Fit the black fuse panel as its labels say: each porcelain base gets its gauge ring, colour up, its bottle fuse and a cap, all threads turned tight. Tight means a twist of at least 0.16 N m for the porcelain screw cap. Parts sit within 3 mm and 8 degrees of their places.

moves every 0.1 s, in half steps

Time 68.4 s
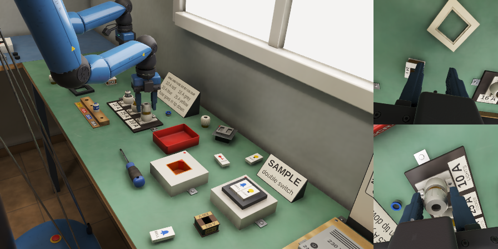C529 R471639526500600500410500457045e430575458 L440625614500600500553500415038e386571555

R500500500500390500500
R500500500500390500500
R500498500500390500500
R500498500500390500500
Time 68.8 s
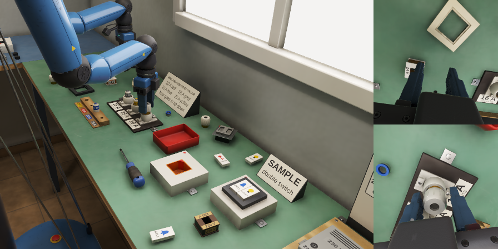C529 R471638526500600500472500404045e430575458 L440625614500600500553500415038e386571555

R500500500500390500500
R500500500500388500500
R500500500500388500500
R500500498500390500500
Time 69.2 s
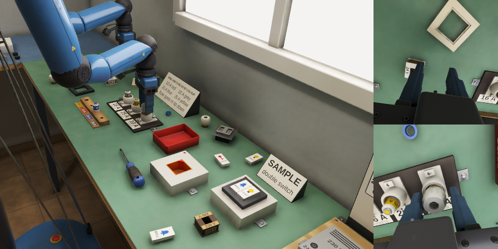C529 R471639526500600500555500416045e430575458 L440625614500600500553500415038e386571555

R498500498500390500500
R500500500500390500500
R500500500500390500500
R500498500500390500500
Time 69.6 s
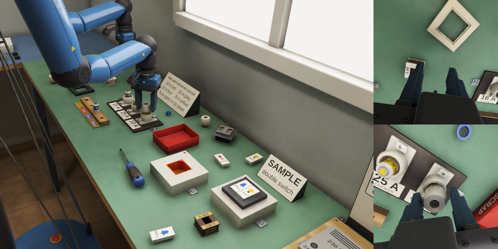C529 R471639526500600500599500486045e430575458 L440625614500600500553500415038e386571555

R500498500500390500500
R500500500500390500500
R500500500500390500500
R500500500500388500500
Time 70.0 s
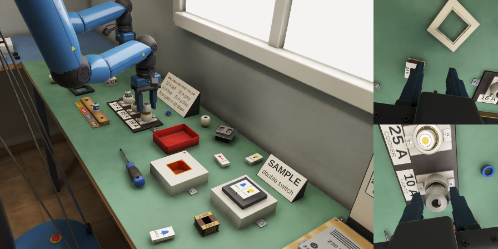C529 R471639526500600500576500565045e430575458 L440625614500600500553500415038e386571555

R500500500500390500500
R500500500500390500500
R500498500500390500500
R498498500500390500500
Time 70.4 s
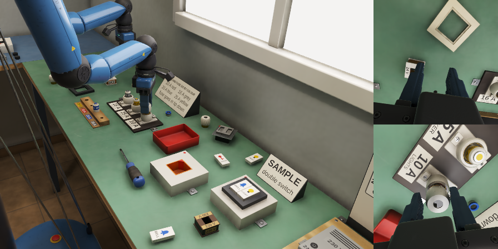C529 R471638526500600500501500600045e430575458 L440625614500600500553500415038e386571555

R498500500500388500500
R500500498500390500500
R500500498502398500460
R500500500502436500460
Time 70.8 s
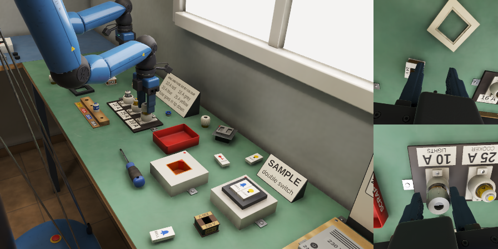C529 R471639526500600500434500575045e430575458 L440625614500600500553500415038e386571555

R500500500500478500460
hold
R500498500500500500463
hold
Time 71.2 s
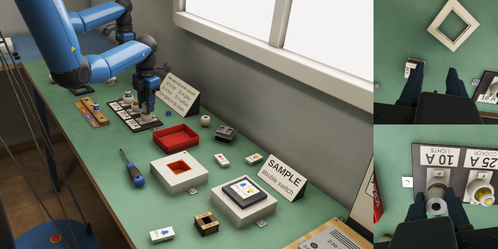C529 R471638526500600500427500569034e430575458 L440625614500600500553500415038e386571555

hold
hold
R500500500500534500500
R500500500500570500500
R500500500500590500500
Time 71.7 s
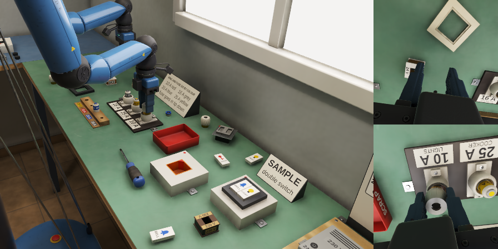C529 R471639526500600500448500585034e430575458 L440625614500600500553500415038e386571555

R498500500500602500500
R498500500500610500500
R500500498500612500500
R500500498500610500500
